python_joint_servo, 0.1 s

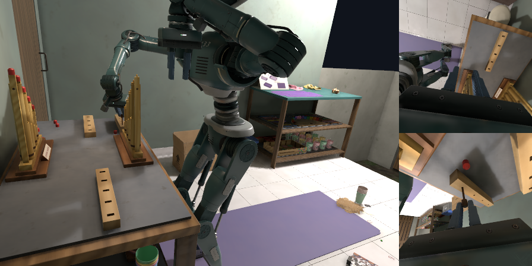R joints 99 25 -128 95 -81 91 3, 399 -237 99, -29 -51 -81, 87 -49 0, 12. L joints 111 75 -77 123 -66 114 -35, 316 315 365, 0 0 -100, 100 2 0, 31. Torso joints 429. Base. Camera 563 1011 456, -40 -85 -33, -91 40 8
right.servo_j([1.729, 0.442, -2.239, 1.655, -1.410, 1.587, 0.058])
right.gripper.move(0.012)
left.servo_j([1.932, 1.307, -1.343, 2.142, -1.146, 1.990, -0.608])
left.gripper.move(0.031)
torso.move(0.429)
base.move(0.000, 0.000, 0.000)

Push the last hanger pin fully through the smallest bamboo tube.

right.servo_j([1.744, 0.448, -2.234, 1.665, -1.402, 1.598, 0.058])
right.gripper.move(0.000)
